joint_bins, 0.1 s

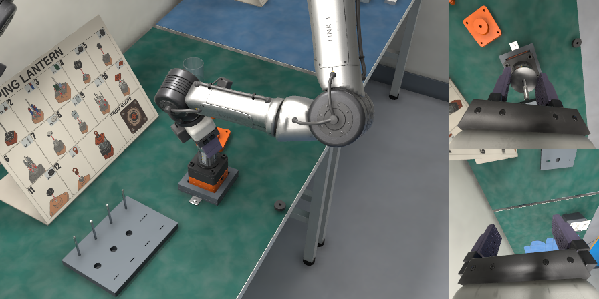R joints 47 16 -37 86 41 -115 38, 576 -150 359, 0 0 -100, 0 100 0, 94. L joints 30 29 -90 114 47 -97 59, 188 94 136, -30 17 -94, 50 87 0, 46. Torso joints 587. Base. Camera 1008 584 1046, -63 -34 -70, -47 88 -1

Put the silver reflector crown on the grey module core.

128 128 128 128 128 128 128 255 128 128 128 127 128 128 128 110 128 128 128 128
